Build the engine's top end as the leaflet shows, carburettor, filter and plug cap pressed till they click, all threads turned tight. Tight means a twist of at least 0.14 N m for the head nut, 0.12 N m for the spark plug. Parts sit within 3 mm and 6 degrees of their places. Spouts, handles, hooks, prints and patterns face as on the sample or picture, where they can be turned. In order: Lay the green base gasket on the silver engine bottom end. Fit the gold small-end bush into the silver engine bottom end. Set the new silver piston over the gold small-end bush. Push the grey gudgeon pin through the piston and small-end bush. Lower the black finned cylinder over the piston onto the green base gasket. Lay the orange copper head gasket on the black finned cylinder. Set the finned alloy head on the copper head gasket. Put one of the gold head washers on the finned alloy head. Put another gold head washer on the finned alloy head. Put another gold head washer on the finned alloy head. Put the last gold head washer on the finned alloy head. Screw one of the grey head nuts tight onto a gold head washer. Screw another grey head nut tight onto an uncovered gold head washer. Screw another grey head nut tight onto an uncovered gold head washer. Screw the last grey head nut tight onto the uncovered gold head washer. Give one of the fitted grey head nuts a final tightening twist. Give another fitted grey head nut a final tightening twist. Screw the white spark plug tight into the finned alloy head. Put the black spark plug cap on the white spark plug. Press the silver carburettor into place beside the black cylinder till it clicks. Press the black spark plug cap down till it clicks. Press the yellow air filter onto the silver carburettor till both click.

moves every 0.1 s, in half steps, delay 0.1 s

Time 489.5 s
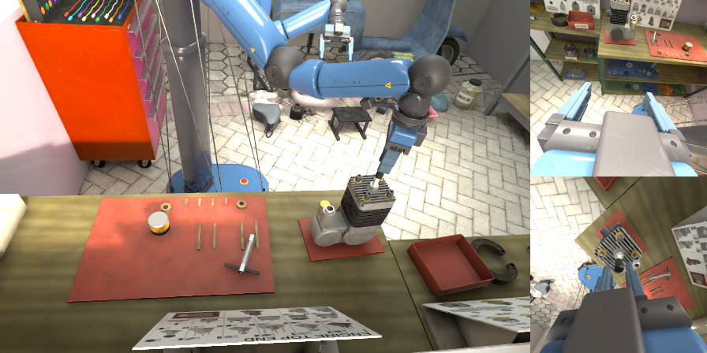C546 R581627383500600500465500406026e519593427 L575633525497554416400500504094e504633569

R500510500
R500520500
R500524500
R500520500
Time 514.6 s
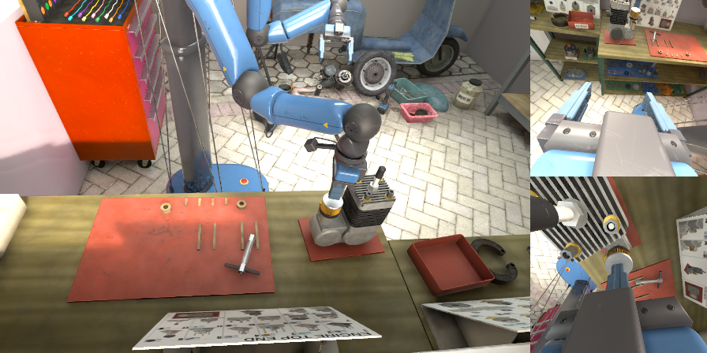C546 R557651378500600500484500401000e500612432 L575633525497554416400500504094e504633569

hold
R500500500
hold
hold
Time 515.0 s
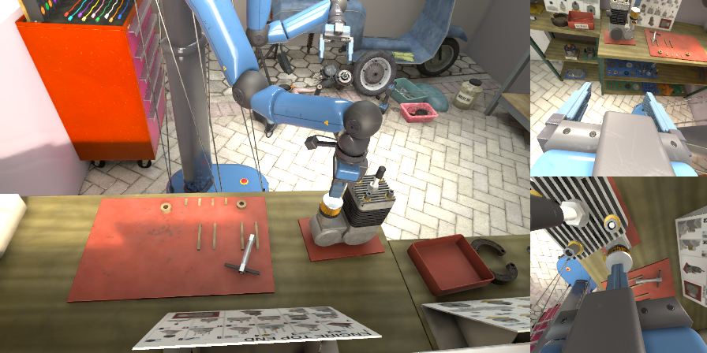C546 R556651379500600500484500401000e500612431 L575633525497554416400500504094e504633569

hold
R489496508495500495500
R477494517489500490540
R466492527486500486540
R459488532484500484540
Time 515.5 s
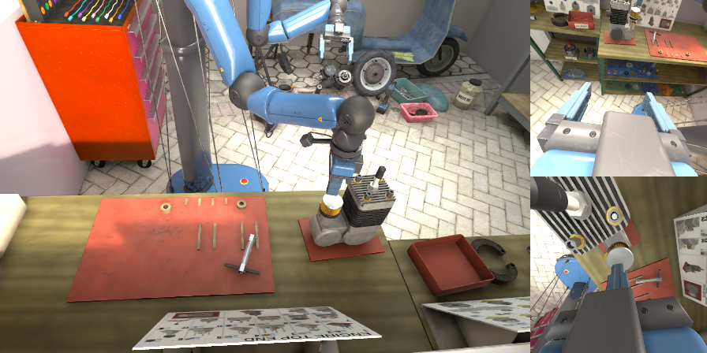C546 R554650380504600496484497401000e497616435 L575634525497554416400500504094e504633569

R459488532484500484540
R465490529486500484540
R474494523490500488540
R484496514493500493500
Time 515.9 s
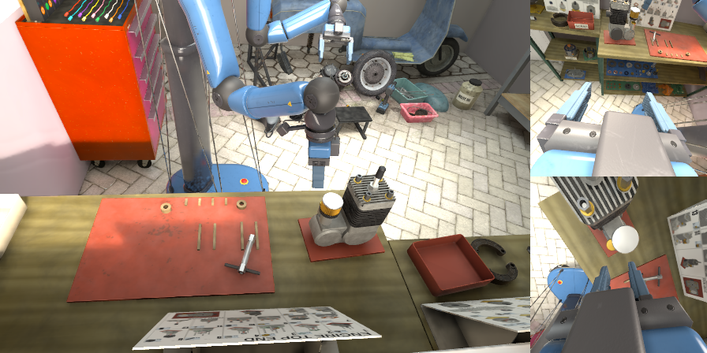C546 R545647387517597484483487402042e484625446 L575633525497554416400500504094e504633569

R493498507
R498500502
hold
hold
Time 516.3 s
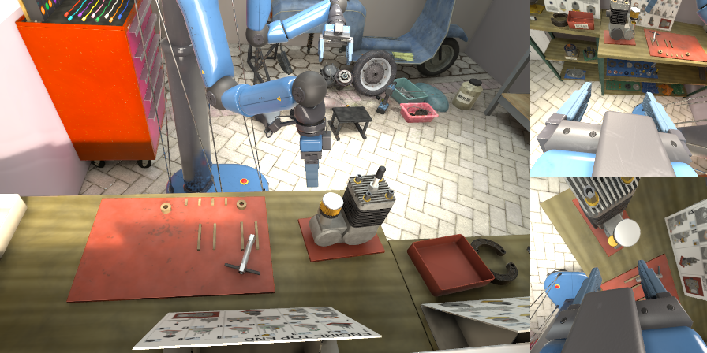C546 R543646389520596481483485403068e481627450 L575633525497554416400500504094e504633569

hold
hold
hold
hold
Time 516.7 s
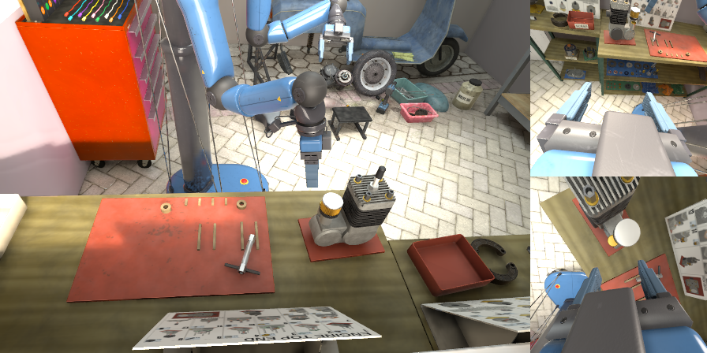C546 R543647389520596481483485403068e481627449 L575633525497554416400500504094e504633569

hold
hold
hold
hold
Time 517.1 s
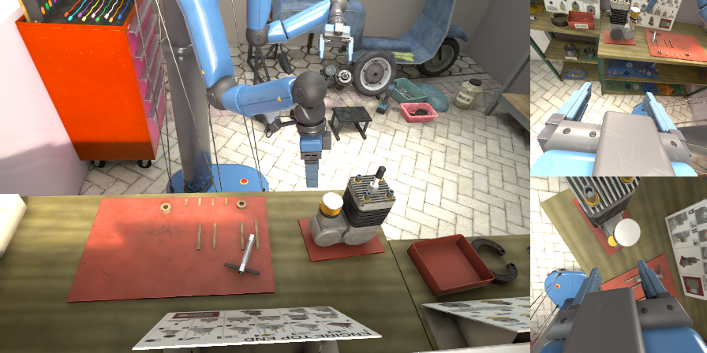C546 R543647389520596481483485403068e481627449 L575633525497554416400500504094e504633569

done
